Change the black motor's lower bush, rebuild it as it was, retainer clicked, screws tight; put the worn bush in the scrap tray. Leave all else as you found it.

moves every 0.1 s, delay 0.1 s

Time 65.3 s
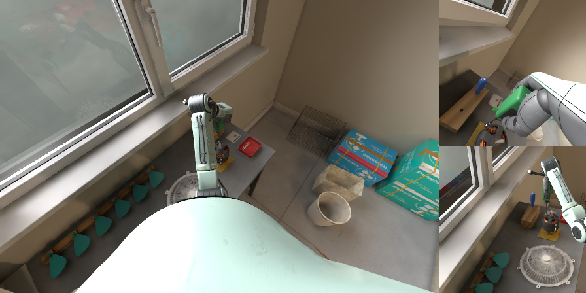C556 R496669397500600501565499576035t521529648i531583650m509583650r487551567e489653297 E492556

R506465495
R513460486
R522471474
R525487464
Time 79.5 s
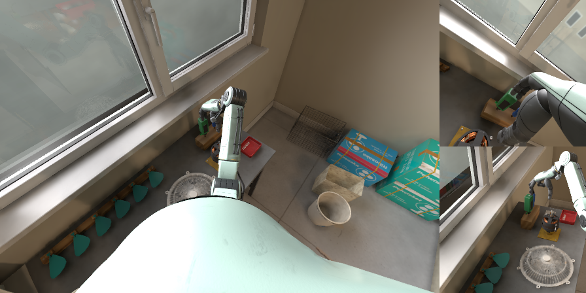C556 R488670397499600500432499573097t519498649i531614650m508614650r487549580e502650301 E492556

R518503473499493499500t500491499m500509499
R517509475500494500500i500505500m500505500
R514517479499495500500t500498500
R510524484499496500500m500501500
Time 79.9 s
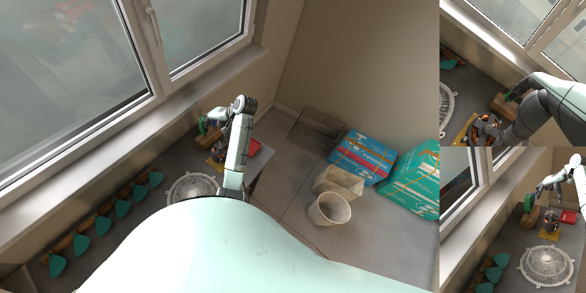C556 R495674386499600501426499567114t519490648i531623650m508623650r487549580e505654294 E492556

R506528490
R503531495
R502529498
R501527499500499499500
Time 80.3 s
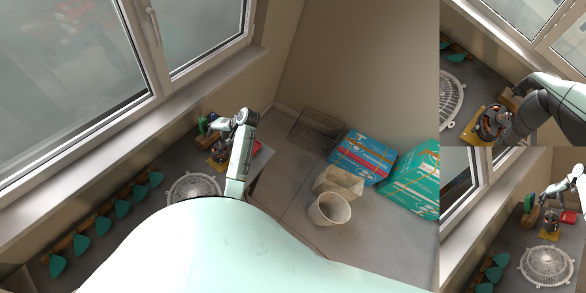C556 R497687383499600500424500566114t519489648i531622650m508623650r487549580e505657288 E492556

R500525500
R499525500
R500525500
R500524500
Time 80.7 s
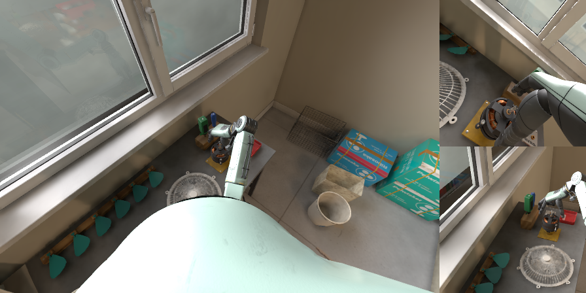C556 R497698383500600500424500565114t519490648i531622650m508623650r487549580e504658285 E492556

R500521500
R500518499
R500511499
hold
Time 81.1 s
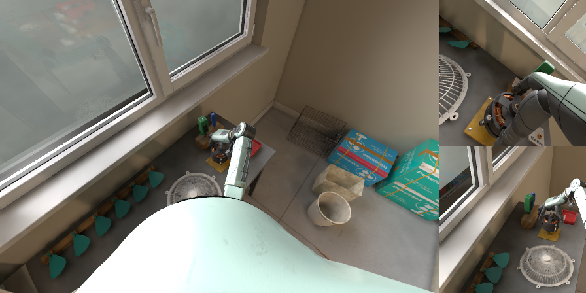C556 R497706383500600500424500565114t519490648i531622650m508623650r487549580e504659284 E492556

hold
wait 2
Rt500505500i500499499m500496500
Rt500509500i500495499m500493500
Rt500511500i500493499m500490500
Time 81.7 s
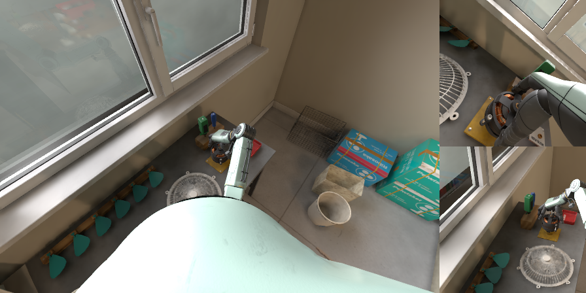C556 R497706383500600500424500565108t519493649i530619651m508621650r487549580e504659284 E492556

Rt500505500i500493499m500490500
Rt500500501i500498499m500495500
Rt500508501i500498500m500498500
Rt500521501i500494501m500495500r500500497
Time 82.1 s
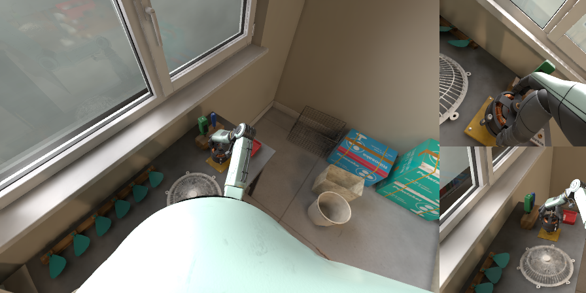C556 R497706383500600500424500565097t519497649i530613650m508613650r487549580e504659284 E492556

Rt501532499i499489501m500489499
Rt501533498i499486501m500485499r500500496
Ri499485501r500500497
Rt501531499r500500497
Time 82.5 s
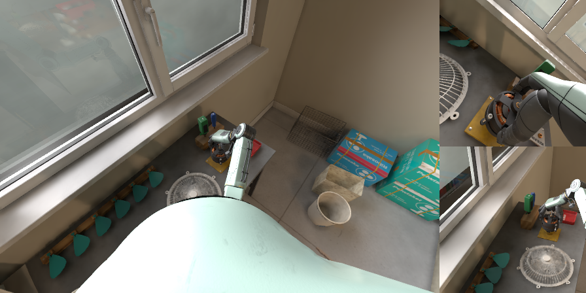C556 R497706383500600500424500565093t519501649i531613650m508613650r487549576e504659284 E492556

Rt501530499i499486501m500486499r500500497
Rt501527500i499487502m500487500r500501497
R499493501t502530499i499486501m500486499r500501497
R499481501t502531499r500501497
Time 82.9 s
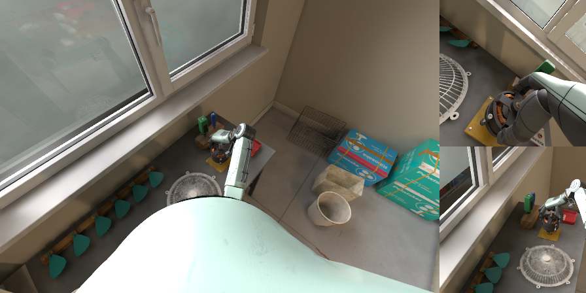C556 R497705383500600500424500565093t519501649i531613650m508613650r487549572e504659284 E492556

R500470500r500501497
R500464500r500501497
R500463500
R500463500
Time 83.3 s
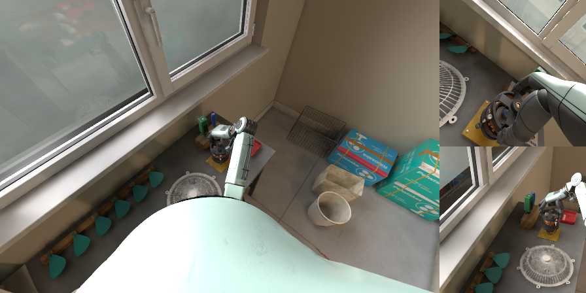C556 R497692383500600500424500565093t520501649i531613650m508613650r487551568e504658287 E492556

R493466501
R481472501
R470487502
R462508503
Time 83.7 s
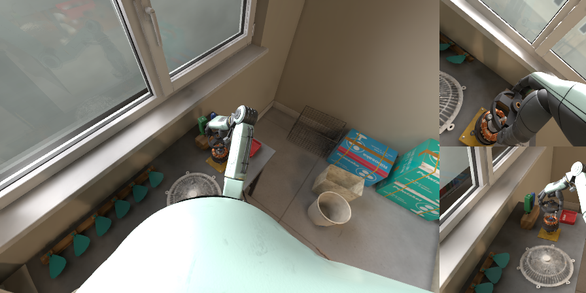C556 R491679383500600500424500565093t520501649i531613650m508613650r487551568e502656290 E492556

R459523503
R459527503
R460527503
R460528503
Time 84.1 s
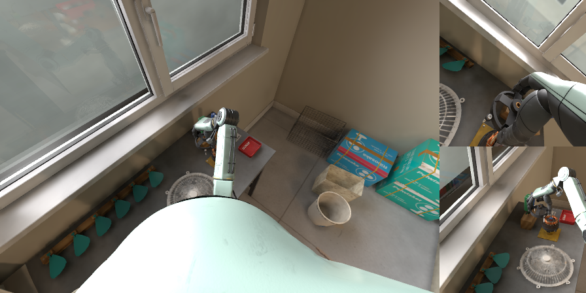C556 R473688385500600499424501565093t520501649i531613650m508613650r487551568e496658287 E492556

R461529503
R463531503
R468535502
R475541501
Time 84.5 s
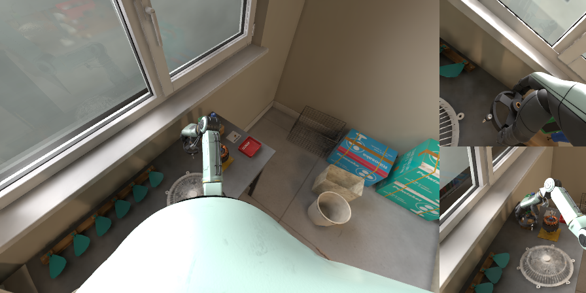C556 R457702386501600499424501565093t520501649i531613650m508613650r487551568e490658286 E492556

R484542501
R492538500
R497530500
R500522500
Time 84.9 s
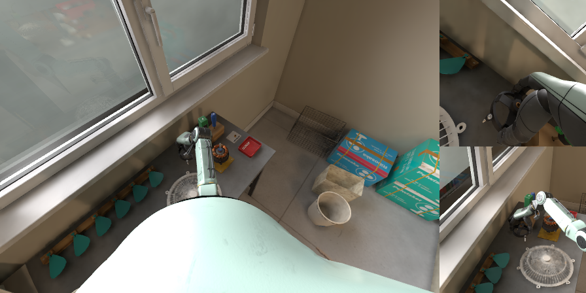C556 R450719386500600499424501565093t520501649i531613650m508613650r487551568e489658286 E492556

R501516500
R501515500
R501515500
R500513500
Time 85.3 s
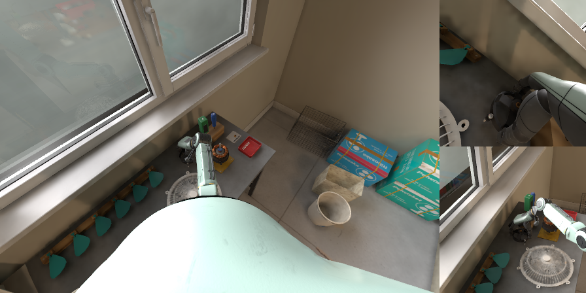C556 R450727387500600500424500565093t520501649i531613650m508613650r487551568e489658287 E492556

R500509500
R500504500
hold
hold
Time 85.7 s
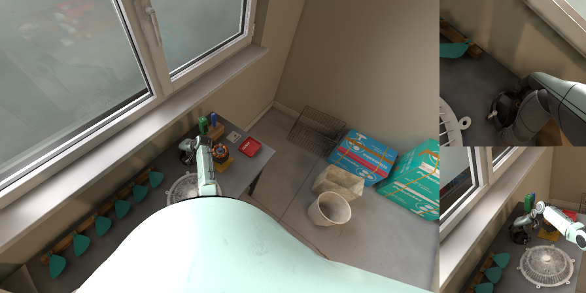C556 R450730387500600500424500565093t520501649i531613650m508613650r487551568e489658287 E492556

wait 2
Rt500516501i499493501m500493500
Rt500501500i500500501m500499500
Rt500499500i500501500m500501500
hold
Rt500500501i500501500m500501500
Rt500500501i500501500m500501500
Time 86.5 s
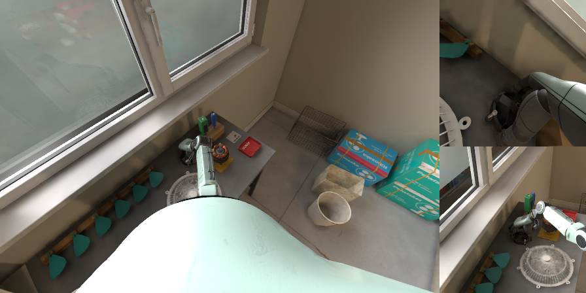C556 R450730387500600500424500565097t519498649i531615650m508615650r487551568e489658287 E492556

Rt500496500i500505500m500505500r500500501
Rt500491499i500504501m500508500r500498506
Ri500505500m500506500r500499506
Rt500496500m500502500r500499507
